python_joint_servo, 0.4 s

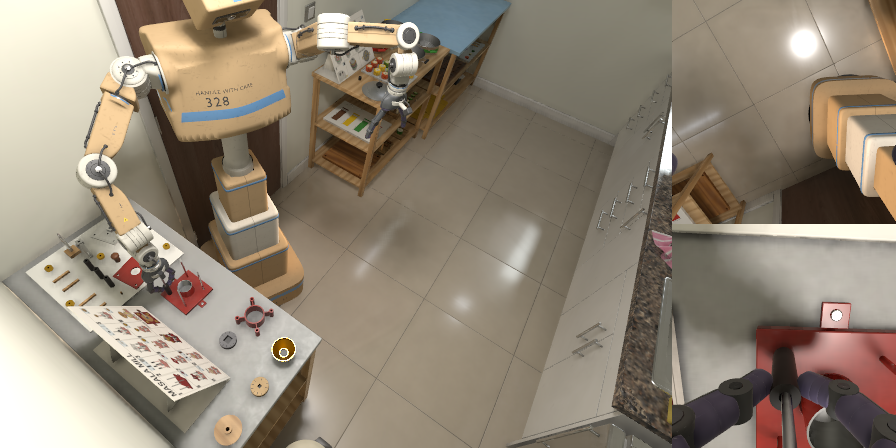R joints 60 41 -109 58 -46 1 -5, 368 -422 68, -1 3 -100, -42 91 3, 13, tips 0 -15 146, 0 15 146. L joints 126 -13 104 92 84 34 -76, 385 414 505, 0 0 -100, 0 -100 0, 126, tips 0 75 146, 0 -74 147. Torso joints 744. Base. Camera 1143 -324 1305, -48 38 -79, 50 86 10
right.servo_j([1.055, 0.721, -1.898, 1.012, -0.795, 0.025, -0.080])
right.gripper.move(0.013)
right.move_thumb(0.000, -0.015, 0.146)
right.move_index(0.000, 0.015, 0.146)
left.servo_j([2.194, -0.226, 1.820, 1.602, 1.459, 0.601, -1.334])
left.gripper.move(0.126)
left.move_thumb(0.000, 0.075, 0.146)
left.move_index(0.000, -0.074, 0.147)
torso.move(0.744)
base.move(0.000, 0.000, 0.000)

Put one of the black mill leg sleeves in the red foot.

right.gripper.move(0.022)
right.move_thumb(0.000, -0.020, 0.145)
right.move_index(0.000, 0.020, 0.146)
